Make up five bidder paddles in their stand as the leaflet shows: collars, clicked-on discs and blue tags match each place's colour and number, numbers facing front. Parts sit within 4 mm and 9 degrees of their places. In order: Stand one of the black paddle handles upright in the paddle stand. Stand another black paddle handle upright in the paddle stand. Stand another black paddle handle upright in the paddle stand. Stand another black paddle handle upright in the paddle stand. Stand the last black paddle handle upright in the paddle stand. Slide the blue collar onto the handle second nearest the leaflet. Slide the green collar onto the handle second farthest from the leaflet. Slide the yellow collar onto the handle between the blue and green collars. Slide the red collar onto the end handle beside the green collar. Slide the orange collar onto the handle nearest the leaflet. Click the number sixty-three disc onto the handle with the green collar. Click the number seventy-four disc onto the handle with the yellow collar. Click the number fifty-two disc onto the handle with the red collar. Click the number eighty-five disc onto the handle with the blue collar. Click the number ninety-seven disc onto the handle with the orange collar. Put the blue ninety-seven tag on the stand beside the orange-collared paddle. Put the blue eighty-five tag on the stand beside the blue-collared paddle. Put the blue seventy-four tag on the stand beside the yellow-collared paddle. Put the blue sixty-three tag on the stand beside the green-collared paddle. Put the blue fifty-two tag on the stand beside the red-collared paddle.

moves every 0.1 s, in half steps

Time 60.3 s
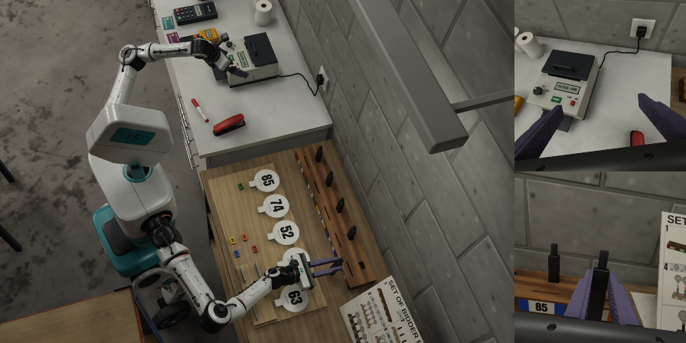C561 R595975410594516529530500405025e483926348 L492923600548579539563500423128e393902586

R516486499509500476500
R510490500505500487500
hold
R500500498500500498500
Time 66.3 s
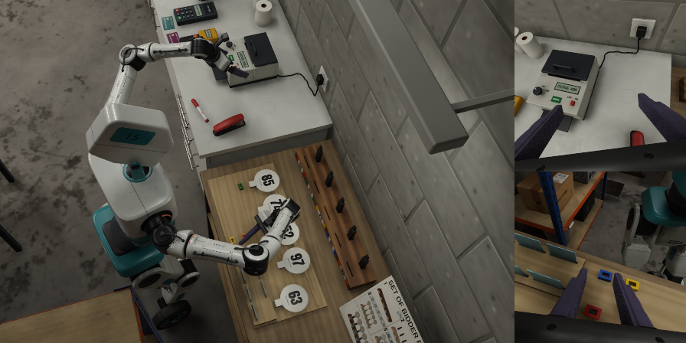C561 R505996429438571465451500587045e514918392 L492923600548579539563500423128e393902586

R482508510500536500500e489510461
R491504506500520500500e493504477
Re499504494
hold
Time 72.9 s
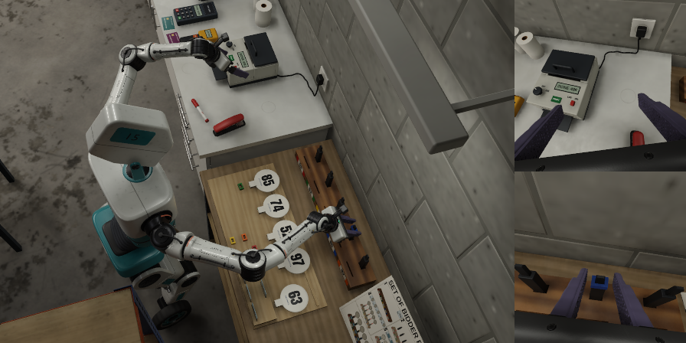C561 R614977447567571522531500405044e511914386 L492923600548579539563500423128e393902586

R468470493
R445472500
R424486517
R406506537498498500500
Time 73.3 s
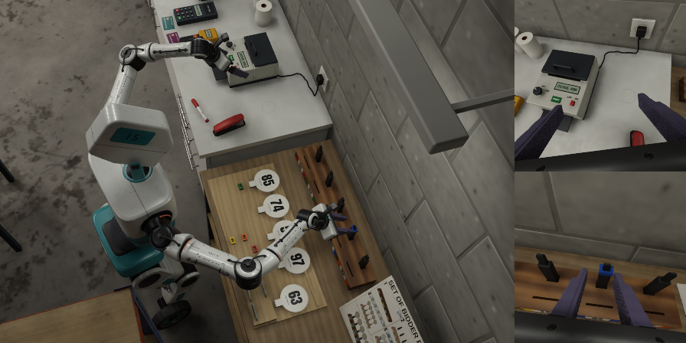C561 R604972447568570522530500405044e508911378 L492923600548579539563500423128e393902586

R391522553498496502500
R384528560500496502500
R382530561e504498509
R383532563500498500500e511496522
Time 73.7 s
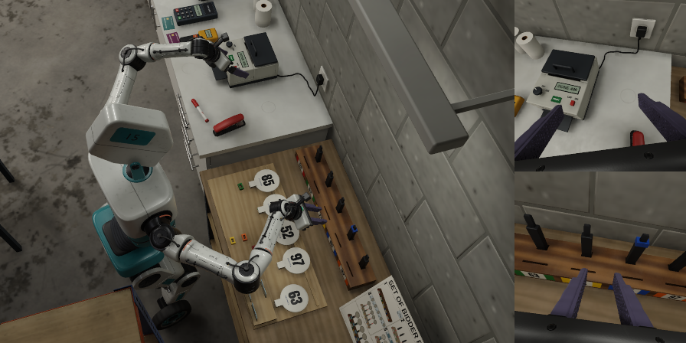C561 R577977460567570523533500405044e507912376 L492923600548579539563500423128e393902586

R383530563500496500500e516498533
R383530563500496502500
R384530560
R382530561500498502500
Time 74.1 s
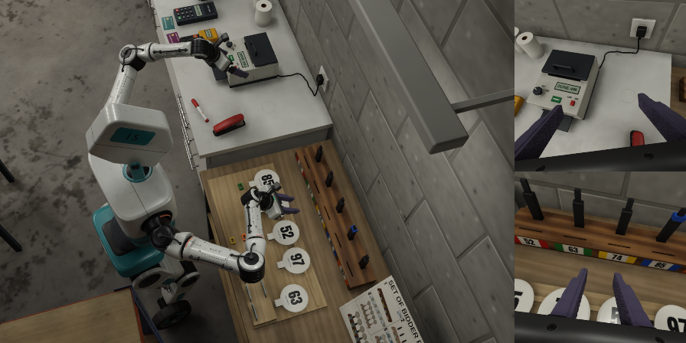C561 R555982472567570525534500406044e511912386 L492923600548579539563500423128e393902586

R382530561
R384530560498496500500e521508604
R384530560e514512620
R384530560500498500500e507522623
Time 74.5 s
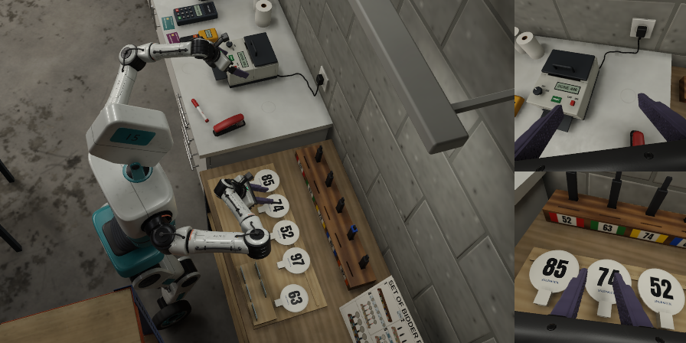C561 R529989485566570526536500407044e516914409 L492923600548579539563500423128e393902586

R384530560500496502500e493532626
R392528557e484534620
R404524550500498500500e474532612
R427518539500498500500
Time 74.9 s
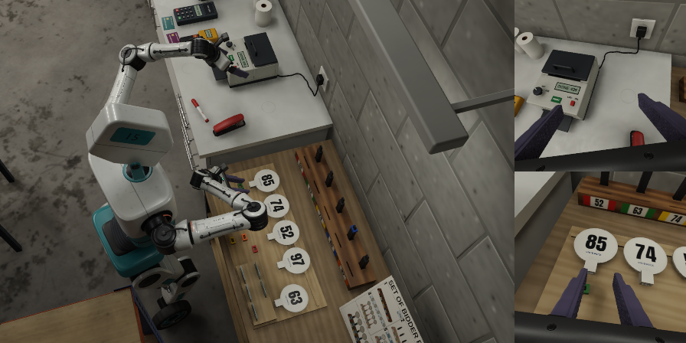C561 R503995499566570527538500408044e512922436 L492923600548579539563500423128e393901586

R450512525
R476506511500498502500
hold
hold
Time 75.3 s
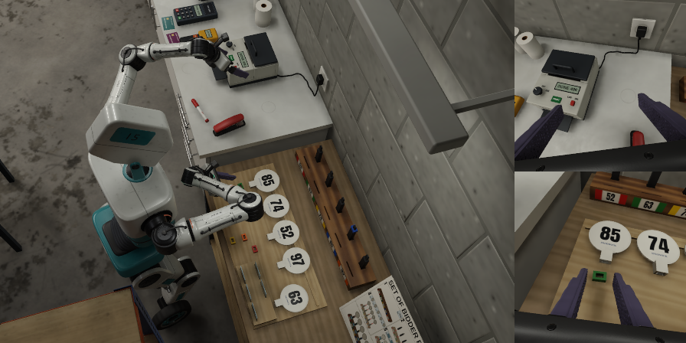C561 R496997503565571528539500408044e510924443 L492923600548579539563500423128e393902586

hold
R511508506
R523518511
R529526512
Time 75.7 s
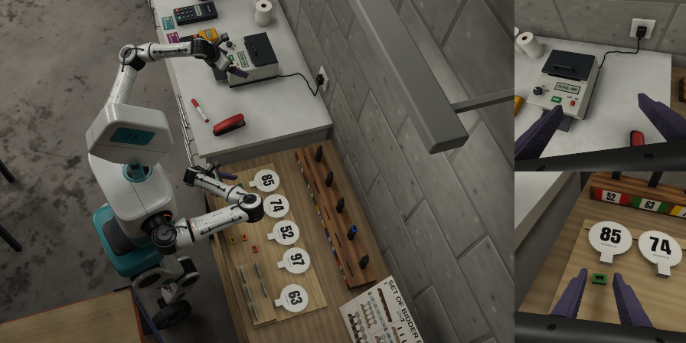C561 R498998504565571528539500408044e510925442 L492923600548579539563500423128e393902586

R526530509500498500500
R515532505
R505528503500500500460
R498516502500500500460
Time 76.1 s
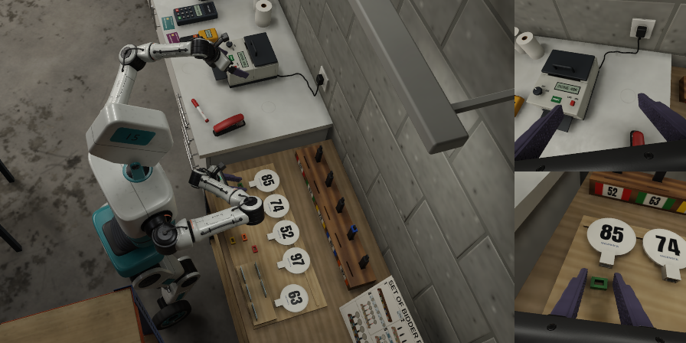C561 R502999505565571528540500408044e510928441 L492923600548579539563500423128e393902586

R500504500500500500460
R500500498500500500468
R502496500
R506478501
